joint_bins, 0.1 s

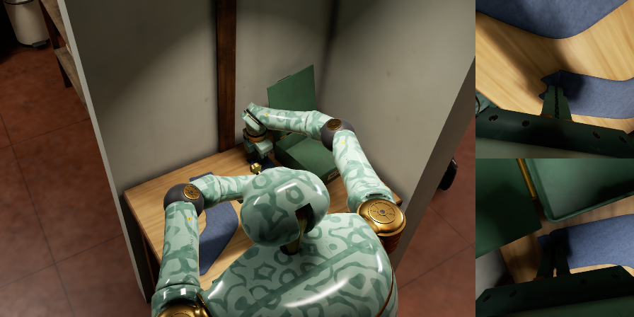R joints 99 29 -112 56 -112 88 -88, 632 -303 15, 0 -14 -99, -100 0 0, 7. L joints 103 -23 -115 73 122 -78 151, 385 -169 14, 2 0 -100, 59 -81 1, 3. Torso joints 258. Base. Camera -269 352 1221, 57 -36 -74, -52 -85 1

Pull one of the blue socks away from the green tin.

130 129 128 131 128 129 129 18 131 130 129 132 129 127 129 4 128 128 128 128
